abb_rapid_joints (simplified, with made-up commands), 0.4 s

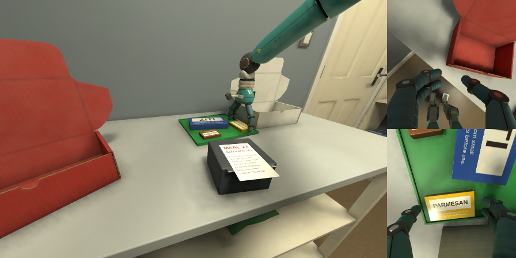R joints 90 92 -119 77 -62 54 -159, 396 -596 855, 0 0 -100, 87 -49 1, 116, tips 0 -68 146, 12 66 147, -12 66 147. L joints 125 65 -124 128 -111 39 18, 440 144 965, 40 -19 -90, 13 -96 26, 36, tips 0 27 145, 12 -26 146, -12 -26 146. Torso joints 481. Base. Head -46 25. Camera 172 -66 1069, 63 -65 -42, -72 -70 0
T_ROB_R: MoveAbsJ [89.6,91.6,-118.6,77.2,-62.5,54.1,-158.9], v10, fine, tool0;
T_ROB_R: g_MoveTo 116.5;
T_ROB_R: Set_thumb [0.0,-67.5,145.7];
T_ROB_R: Set_index [11.5,66.1,146.8];
T_ROB_R: Set_middle [-11.5,66.0,146.6];
T_ROB_L: MoveAbsJ [125.0,64.7,-124.4,128.5,-111.4,38.6,18.2], v10, fine, tool0;
T_ROB_L: g_MoveTo 36.3;
T_ROB_L: Set_thumb [0.0,27.3,145.2];
T_ROB_L: Set_index [11.5,-26.2,146.4];
T_ROB_L: Set_middle [-11.5,-26.1,146.4];
Set_torso [481.4];
Set_base [0.0,0.0,0.0];
Set_head [-45.9,24.9];

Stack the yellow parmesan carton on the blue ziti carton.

T_ROB_R: MoveAbsJ [88.0,90.6,-118.5,76.6,-61.9,52.7,-159.3], v30, fine, tool0;
T_ROB_R: g_MoveTo 115.4;
T_ROB_R: Set_thumb [0.0,-65.2,145.7];
T_ROB_R: Set_index [11.5,64.3,146.8];
T_ROB_R: Set_middle [-11.5,63.7,146.6];
T_ROB_L: MoveAbsJ [125.0,64.6,-124.4,128.4,-111.3,38.7,18.2], v10, fine, tool0;
T_ROB_L: g_MoveTo 36.6;
T_ROB_L: Set_thumb [0.0,27.6,145.6];
T_ROB_L: Set_index [11.5,-26.6,146.7];
T_ROB_L: Set_middle [-11.5,-26.1,146.9];
Set_head [-45.8,25.0];
